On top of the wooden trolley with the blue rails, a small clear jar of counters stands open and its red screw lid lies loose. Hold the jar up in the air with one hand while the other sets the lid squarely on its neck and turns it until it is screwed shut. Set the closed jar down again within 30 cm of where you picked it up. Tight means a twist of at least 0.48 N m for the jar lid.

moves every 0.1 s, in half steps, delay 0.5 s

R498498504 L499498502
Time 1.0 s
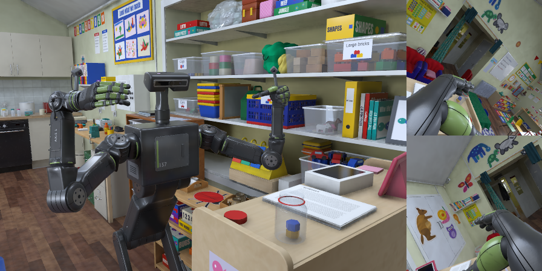C510 R442511486597518515521459411096t515488623i521606624m504606625r487607622l472604602e395587482 L558513548424514437438513577096t515512623i521394624m504394625r487393622l472396602e576587602

hold
R499498502i501500500r500489501l500498501
Ri502500500m501500500r500458494l502476507 L498498504
Rm502500500r502436467l506446496
Rm502500500r503448447l507438468
Ri501500500r502477454l504461454
Rr501496475l502488462
Rr500500493l500501483
Rr500500498
R504500502499500502500r500500498 L499502497
R510506498500502504500l501500499 L499506488500498500500
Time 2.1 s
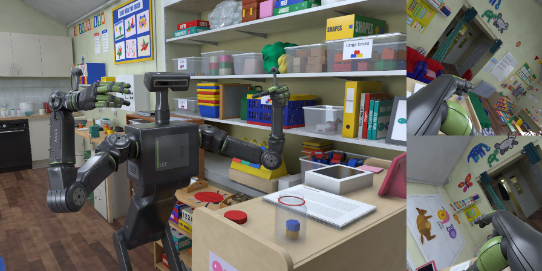C510 R442511486597518515521459411096t515488623i523606624m506606625r490540581l478542588e395587482 L558513548424514437438513577096t515512623i521394624m504394625r487393622l472396602e576587602

R521514495501504512500 L500512473503496499500
R534522490501504516500 L500520460503494499500
R547528486500504522500 L500528442504492500500
R561538482502506528500 L499536428504490500500
R569542479502508532500 L500542417505488498500
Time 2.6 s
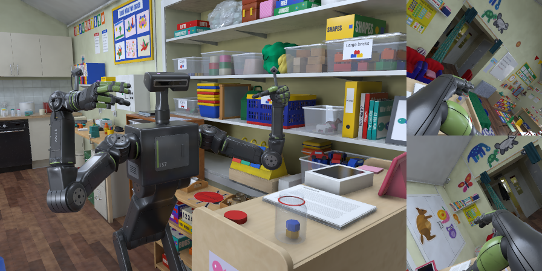C510 R443512486597519515521459411096t515488623i524605624m506606625r490540567l478539561e395587482 L558514547424514437438513577096t515512623i521394624m504394625r487393622l472396602e576588601

R573546476502510535500e506474492 L501544411507486499500
R574546477502510535500e522468488 L501546409507486499500
R576546478501510534500 L501546409507486499500t500499500i500501500m500501500r500501500l500501500
R579548477500510536500 L501546411507486499500t500496501i500502501r500505500l500503502
R577548476502508537500t500501500i500499500m500499500e526458489 L501544411504486500500t500485503i500508502m500505500
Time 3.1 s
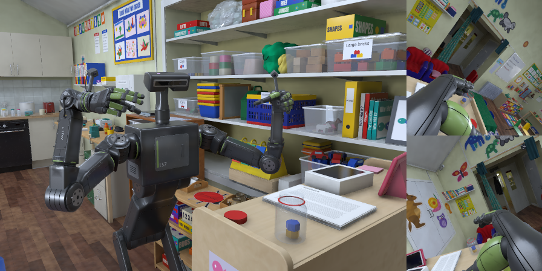C510 R455521482592538511525465410096t515488623i524605624m506606625r490540566l479539560e393584481 L559522531429517432433511573096t515512623i521394624m504394625r487393622l472396602e573593597

R577548476502508535500t500512501i500492501m500488500e532460489 L501544411504486500500t500492502i500505501m500502500
R577548476501510534500i500492501e543460490 L501544409507486499500t500501500i500502500m500503500
R579548477500510536500t500507501i500493501m500490500e554460491 L501544409507486499500t500506499
R578546475500510536500t500503500i500495500e568466494 L501544409507486499500i500498500
R579548477501510534500t500504501i500497500m500498500l500500499e570464500 L501546411507486499500e482502473
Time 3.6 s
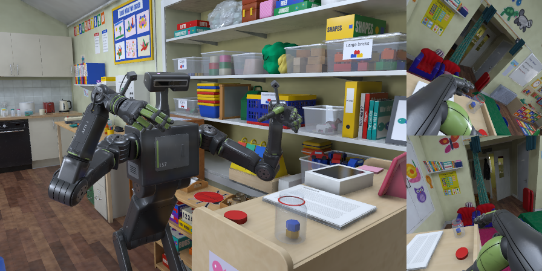C510 R476535474575566504527475407096t515488623i524605624m506606625r490540566l479539560e400575478 L560535506438522425424507565096t515510624i521396625m504395625r488396622l472397603e567597588

R581550478501508534500t500511501i500495501m500496500r500501498l500500498e570460504 L501544411507486499500e465496453
R579548477501508534500t500503500i500499500m500498500r500501500l500500499e579466508 L501542411505486498500e467488454
R576550474502510535500t500498499m500501500l500500501 L494548410507488499500e485474468
R571552475501510534500r500500501l500500501 L494548419507486499500e498464477
R564554476499508533500 L492546427504486500500e489470472
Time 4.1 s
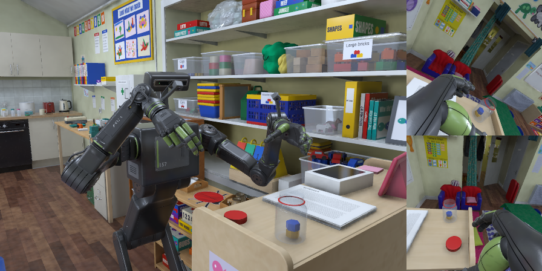C510 R496550466549587501526486404080t515499624i524595626m506594625r490540566l479539560e415565476 L561548480447528420417503556094t515508624i521398625m504398625r488398622l472399604e560598577

R548550480501508530500 L491542442504490500500e479484471
R536544482502506523500t500499500 L488534458504492500500e472494470
R522534488501504516500 L489522474e480498478
R509524491499502511500 L490512484500496500500e487498487
R502512496 L496504496
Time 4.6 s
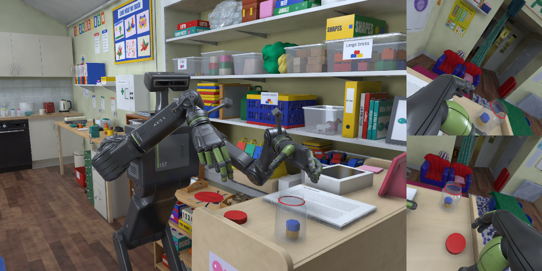C510 R515564459518598499521496402077t515501624i524593626m506593625r490541566l479539560e437557480 L561562455457534416411501546094t515508624i521399626m504398625r487398622l472399604e555592568

hold
R498498504500500500500
R499498502
L499498502
hold
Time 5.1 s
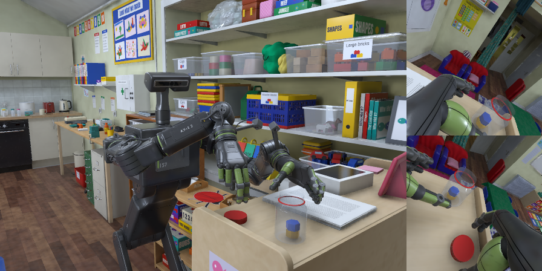C510 R522574454500600500517500401078t515500624i524593626m506594625r490541566l479539560e447557484 L559570446462536415409500541094t515508624i521399626m504398625r487398622l472399604e551591564

hold
L498496504
R497496505 L497494505
hold
hold
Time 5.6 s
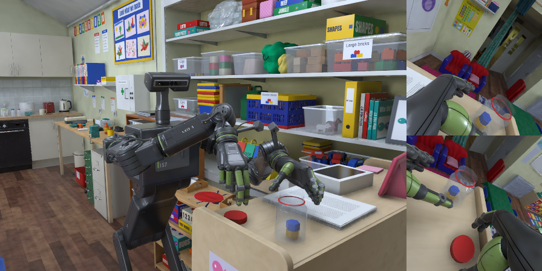C510 R522575454500600500517500401078t515500624i524593626m506594625r490541566l479539560e447557484 L559570446462536415409500541094t515508624i521399626m504398625r487398622l472399604e551591564

hold
R495506497
R493518492500498500500
R490532488500496500500
R490544488500496500500
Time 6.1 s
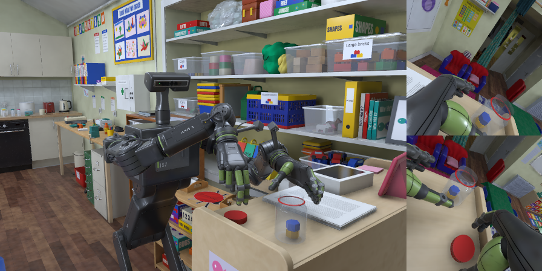C510 R522575455500600500517500401078t515500624i524593626m506594625r490541566l479539560e447557484 L558569446462536415409500541094t515508624i521399626m504398625r487398622l472399604e551591564

R493544492500496500500
R496538498t500506500i500496500m500495500
R497524501
R498512504t500506500i500496500m500495500
R498504504t500506500i500496500m500495500
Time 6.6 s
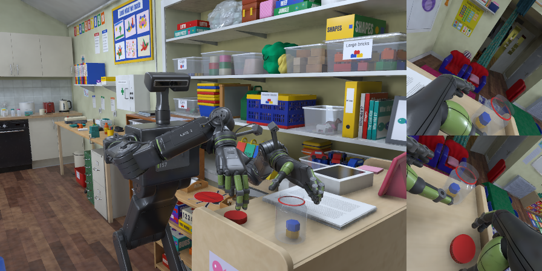C510 R520580452500600500519500402078t515500624i524593626m506594625r490541566l479539560e444561482 L559569446462536415409500541094t515508624i521399626m504398625r487398622l472399604e551591564

Rt500505500i500496500m500495500
R499498502t500505500i500496500m500495500
Rt500505500i500495500m500495500
Rt500504500i500495500m500495500
Rt500499500i500495500m500495500
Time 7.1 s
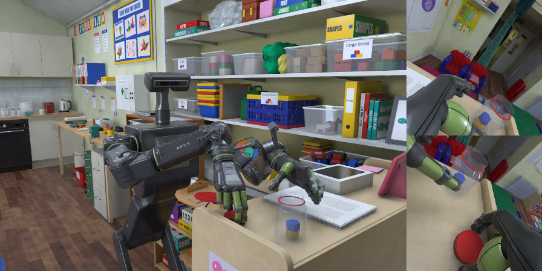C510 R520588451500600500520500402068t515506624i524589626m506588625r490541566l479539560e442566482 L559569446462536415409500541094t515508624i521399626m504398625r487398622l472399604e551591564

Rt500506500i500498500m500498500
Rt501520498i499493499m500493498r500500498l500500498
Rt502533494i499488499m500488497r500500497l501500497
Rt503534492i499484498m500485496
R499496502t503534492i499482498m500483496r500500497l501501497 L497498501
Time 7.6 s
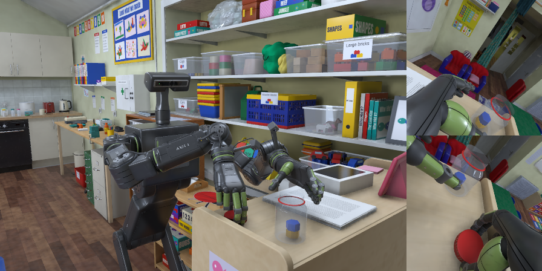C510 R520588451500600500520500402057t515510624i524583626m506581626r490541566l479539560e442566482 L559570446462536415409500541094t515508624i521399626m504398625r487398622l472399604e551591564

R499486502500496500500m500482496r500500497 L495502493500496500500
R498474504500490500500l500500498 L491508482500492500500
R498456504500480500500r500500497l500500498 L483518462500490500500
R497438501500472500500 L476526445500488500500t500496500i500504500m500505500r500505500l500504502
R495428502500468500500r500501497l500501498e487462498 L472528436500488500500e453464456
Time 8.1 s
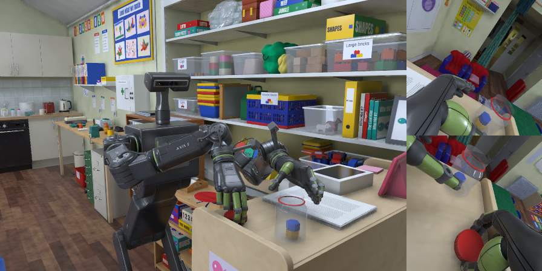C510 R520588451500600500520500402053t515514624i524583625m506581625r490540563l479539557e442566482 L559570446462536415409500541094t515508624i521399626m504398625r487398622l472399604e551591564

R493424505498466499500 L474526437500492500500t500496500m500505500r500505500e458448459
R487424512498464499500 L482520448t500496500i500503500m500505500r500505500l500503501e463444463
R485426517501464498500r500501498l500501498 L485516459t500496500i500503500m500505500r500505500e459448466
R479426519500466500500 L491510473t500496500i500503500m500505500r500505500e463458475
R479424519500466500500 L494504486t500496500i500503500m500505500r500505500l501508503e471468481
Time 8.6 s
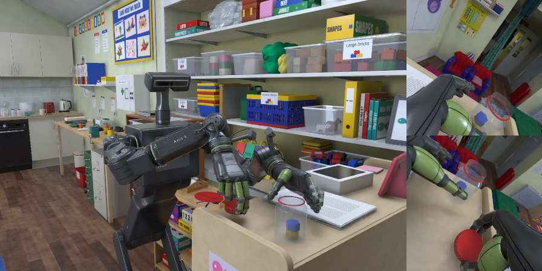C510 R520577451500600500536500407053t515514624i524582625m506581625r490540559l479540554e440559481 L555575436469536412406500533089t515505625i521402626m504401625r488401622l472401605e542587555

R478426520500464500500t504534491r499501499 L497500496t500496500i500503500m500505500r500505500l501513503e483478489
R478428520500464500500 Lt500496500i500503500m500505500r500505500e491488495
R479430519500466500500 L502498505t500497500i500503500m500505500r500505500l500506500
R480436517500470500500 Lt500501500i500503500m500505500r500505500l500498500
R486452515500476500500 Li500503500m500505500r500505500l500497500
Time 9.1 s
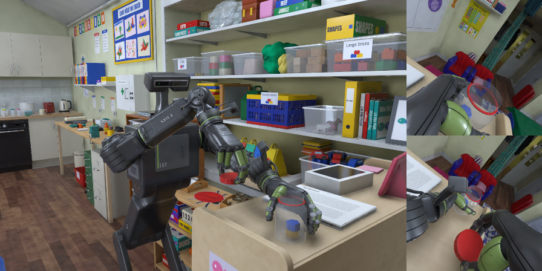C510 R515558454500600500564500424053t515514624i524582625m506580625r490542556l478542551e436550481 L551580423471536411405500531077t515499625i521406626m504408625r488408622l472405607e533576548

R492466512500484500500 Li500503500m500505500r500505500
R496482507 Li500503500m500505500r500501500
Li500503500m500505500r500499500
Li500503500m500505500r500499500
Li500503500m500499500
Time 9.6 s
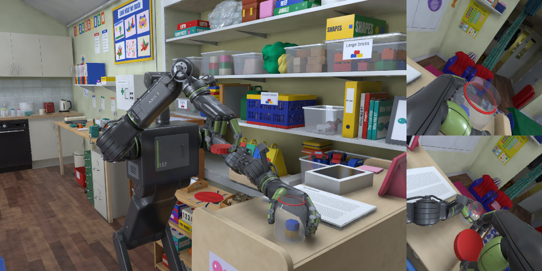C510 R510540458500600500585500447052t516514624i524583626m506581625r490543556l478542551e434542483 L551580422471536411405500531068t515496625i521411626m504416625r488416621l472415609e533575548

Li500503500m500499500
Li500504500
Li500504500
Li500504500
Li500505500
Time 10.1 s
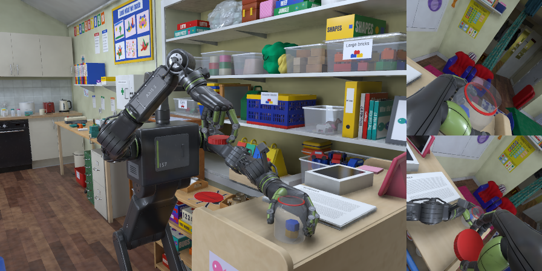C510 R509537459500600500587500451052t516514624i524583626m506581625r490543556l478542551e435541483 L551580422471536411405500531065t515498625i521415626m504421626r488417622l473413609e533575548

Li500505500
L500498509i500502500
R502498505 L502498510t500487500i500505499m500504499r500501500
Lt501474499i500511498m500507499r500503500l500501500
Lt502465496i500517496m500510498r500504500
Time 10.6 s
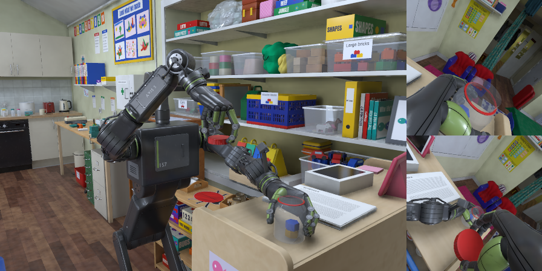C510 R509537459500600500587500451052t516514624i524583626m506581625r490543556l478542551e435541483 L551580422471536411405500531063t515498625i521421626m504420626r488417622l473413609e533575548

Lr500505500l500501500
Lt502469495i499521496m500514497r500506499l500501500
R500498504500498500500 L499494506t501471496
R500498504500494500500 L499488506m500514497l500501500
R499498506500490500500 L495480509e506486501
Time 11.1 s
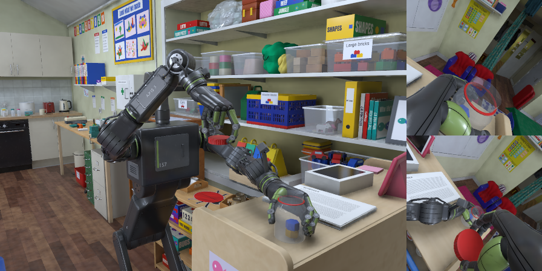C510 R509537459500600500587500451052t516514624i524583626m506581625r490543556l478542551e435541483 L551580422471536411405500531054t515492624i521424625m504421625r488417622l473414609e533576548

R499500506500484500500 L487474516500502500500e521486506
R499502506500478500500 L477468524498506499500e535492515
R498504508500472500500 L465468534498508499500e546490524
R498504508498468499500 L451470544500510500500e548498529
R498502508498466499500 L437474553500514500500e545506530
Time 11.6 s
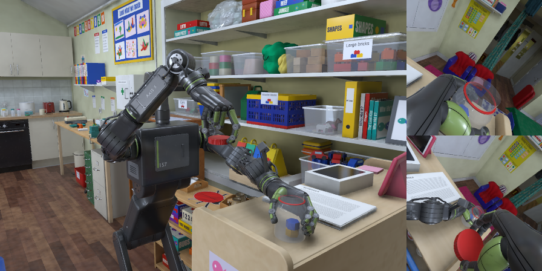C510 R509537459500600500589500454052t516514624i524583626m506581625r490543556l478542551e435541483 L551579423471536411405500531051t516490624i520425625m504423626r487418621l473415609e534575549

R498504508500464500500 L427480560500518500500e541512530
R498504508500464500500 L421482563500520500500
R499506506500464500500 L419484567500520500500
R499504506500464500500 L419482567500518500500e521512520
R498504508500466500500 L424482562500518500500e517504515
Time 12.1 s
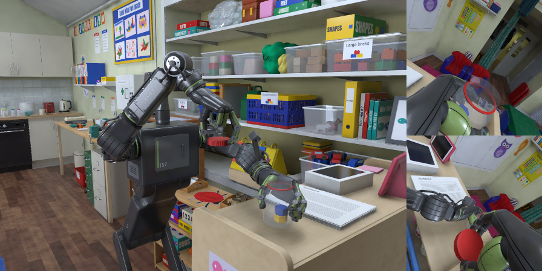C510 R509539460501600500597499477052t516514624i524583626m506581625r490543556l478542551e435543483 L542572430466535413407500537051t516490624i520425625m504423626r487418621l473415609e547574556

R498504508500468500500 L428484558498518499500e513506513
R499504506500470500500 L439486550497516501500e509504509
R499502506499474502500 L451488538499512502500
R499500506499482502500t502533491i498481497 L466490528500508500500t500471495r501506500l500502500
R499500506500488500500 L479492519
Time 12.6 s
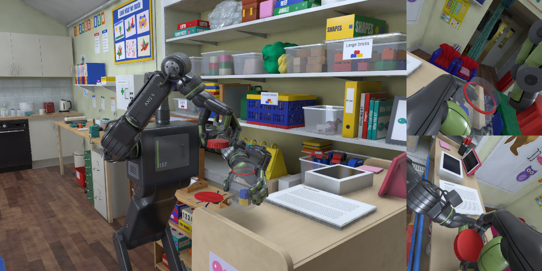C510 R509540461501600500599499510052t516514624i524583626m506581625r490543556l478542551e438542484 L520568447452535420414501551051t516490624i520425625m504423626r487418621l473415609e554577562

L490494511500502500500
L497496505500502500500
R498498504
hold
hold
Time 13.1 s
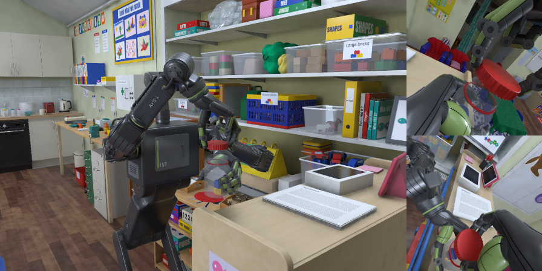C510 R508541461500600500594500533053t515514624i524582625m506581625r490543556l478542551e442540486 L506565457444535425420501560050t515490624i520426625m504423626r487419621l472416609e556578564

hold
hold
L500498500
hold
hold
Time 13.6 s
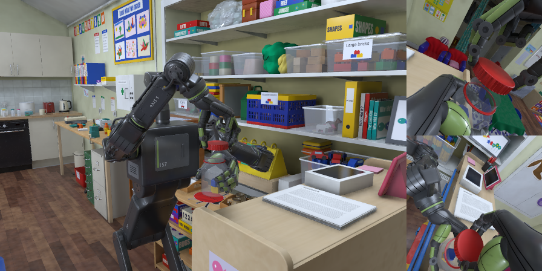C510 R508542461500600500594500534053t515514624i524582625m506580625r490543556l478542551e442540486 L506565457443535425421501561050t515490623i520426625m504424626r488419622l472416609e556578564

hold
R496502503
R494506504
R492512503500498500500
R493516501
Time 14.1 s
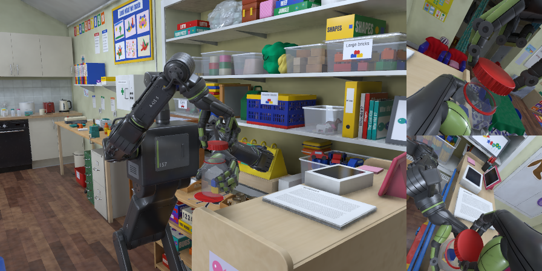C510 R508542461500600500594500534053t515514624i524582625m506580625r490543556l478542551e442540486 L506565457443535425421501561050t515490623i520426625m504424626r488419622l472416609e556578564

R493516501
R496510503
Lt501470496i500518496m500511496r500506499l500502500
hold
hold
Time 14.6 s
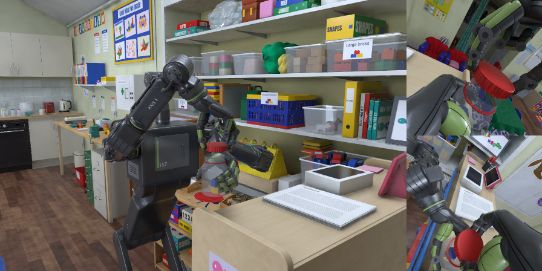C510 R507544461500600500594500535053t515514624i524582625m506580625r490543556l478542551e440543484 L506565457443535425421501561050t515490623i520426625m504424626r488419622l472416609e556578564

R500502504
R500506504
R501508503
R501508503
R498510504
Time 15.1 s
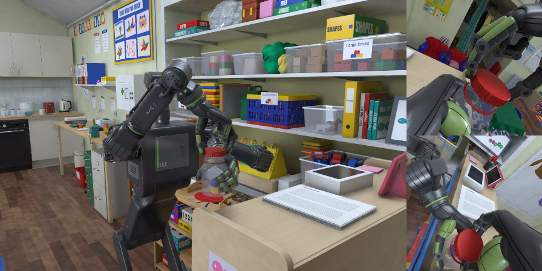C510 R507546461500600500594500535053t515514624i524582625m506580625r490543556l478542551e439545483 L506565457443535425421501561050t515490623i521427625m504424625r487420621l472417609e556578564

R497508505
R500504504 L498496504
Rt504534492
R500500504
hold
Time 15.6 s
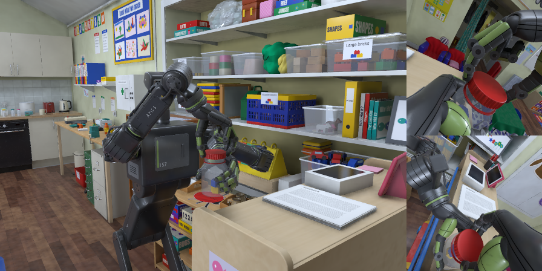C510 R507548461500600500594500535052t515514624i524582625m506580625r490543556l478542551e439547483 L506565457443535425421501561050t515490623i521427625m504424625r487420621l472417609e556578564

R500500504500504500500
R500500504500522500500
R500502504499546502500
R500502504499572502500
R500502504500590500500e460512486
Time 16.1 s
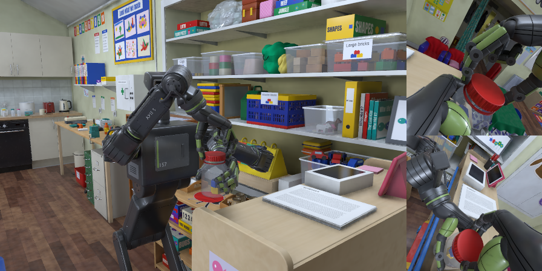C510 R507549461500600500594500535052t515514624i524582625m506580625r490543556l478542551e439548482 L505565457443535425421501561050t515490623i520427625m504424625r487420621l472417609e556579564

R500502504500598500500
R502502505500600500500
R503502504500600500500
R504500504500600500500e514466512
R504500504500600500500e512438520
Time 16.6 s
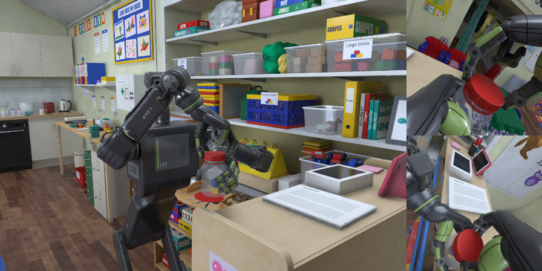C510 R506549461500600500600500496052t515513624i524582625m506580625r490543556l478542551e431551479 L505565457443535426421501561050t515490623i520427625m504424625r487420621l472417609e556579564

R503500504497600501500e516418531
R501500503497600501500i497483498m500485496e530410542
R500502500500600500500e546414555
R500502500500602500500e563424566
R500500500497598501500t507535492i498484498e577442570 L497494505
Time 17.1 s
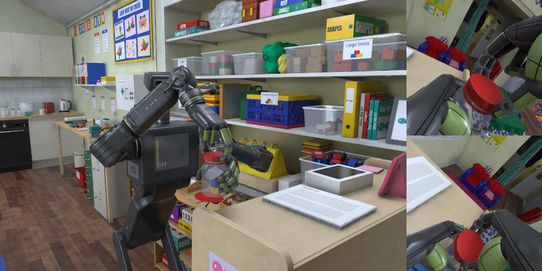C510 R507549461500600501558501418052t514513624i524581625m506579625r490543556l478542551e431543481 L506565457443534426421500561050t515490623i520427625m504424625r487420621l472417609e556579564

R500498500497582501500e575462565
R500498500498562499500t506527495i499488498m500488497e566478556
R498498499498536499500t502509499i499496499m500496499
Rt500499500i500501500m500501500
R496500498498500499500t500497500i500503500m500503500
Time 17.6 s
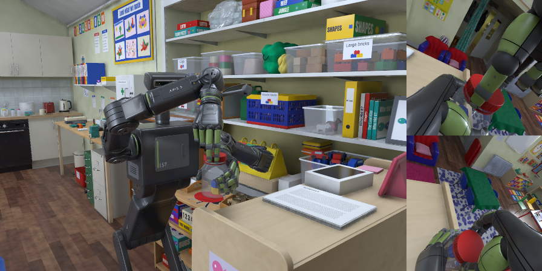C510 R507549461500600501463501407052t513513624i523581625m506579625r490543556l478542551e443522496 L506565457443535426421500561050t515490623i520426625m504424625r487420621l472417609e556579564

Rt501496500i500506500m500506500 Lt499470496i500517497m501512496l501502500
Rt503492500i500509500m501511500r500500503l500498504
R498498504500496500500i500505500m501507500r500499504l500499503
R498498504500478500500t502497500r500498507l501498506
R498496504500458500500t501501500r500499504l501500503e458484485
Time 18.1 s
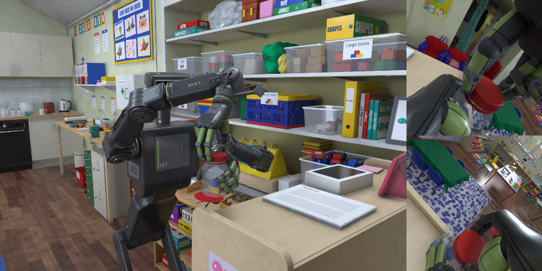C510 R507549461500600501438501421056t512510624i523581625m505580625r490543556l478542551e451519503 L506565457443535426421500561050t515490623i520426625m504424625r487420621l472417609e556578563

R496496503500434500500m500499500r500501504l500500503
R496498503500414500500t500502500r500500502l500500502
R496498503500404500500r500500502
R498498504501402498500e416518462
R501500503501402498500r500500501l501500501
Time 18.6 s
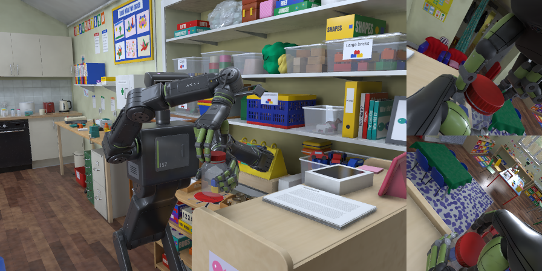C510 R507549461500600500452500412072t515503624i523589625m506590625r490541562l478540556e446517501 L506565457443535425421501561050t515490623i521426625m504424625r487419621l473417609e556578564

R500498504501402498500r500499501
R501498503501402498500e452544467
R501498503500402500500r500499501l500499501
R501498503500402500500
R501498503500402500500
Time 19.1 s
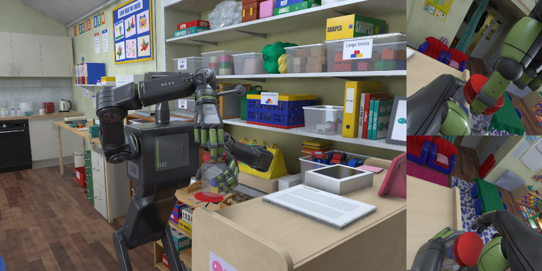C510 R507549461500600500527500404070t515504624i523589625m506589625r490541564l478540558e423520491 L505565457443535425421501561050t515490623i521426625m504424625r487419621l473417609e556578564

R499498502498402499500e530536486
R500498504499404497500t500506500i501494500m500495500
R500496504501420498500
R502498505500440500500t500506500m500495500
R502498505498466499500t500506500i500495500m500495500
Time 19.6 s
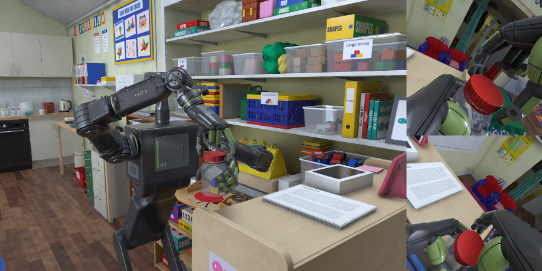C510 R507549461499600500593501463069t515504624i523589625m506589625r490540566l478539560e417532484 L505565457443535425421501561050t515490623i521426625m504424625r487419621l473417609e556578564

Ri500495500m500495500 Lt501469496r501506499l500503501
Rt500499500i500499500m500495500
R496498503499500502500t500501500m500499500
R498498504t500513499i499494500m500495499r500500499l501501499 Ll500501500
Rt501527496i499488499m500490497r500500497l501500497
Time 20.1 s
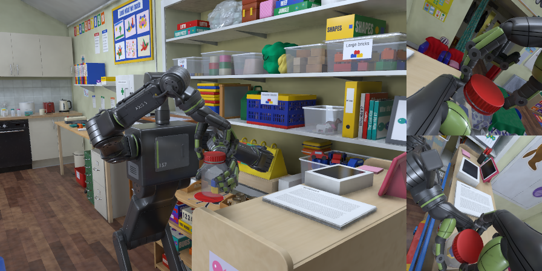C510 R507549461501600501594499533058t515510624i524583625m506584625r490540566l478539560e429536483 L506565457443535425421501561050t515490623i521426625m504424625r487419621l473417609e556578564

Rt502535493i498482498m500484496
R500498504t503533493r500500497l501500497
Rt503533492i498481497m499483496r500500497l501501497
hold
R500498504500504500500r500500497l500500498
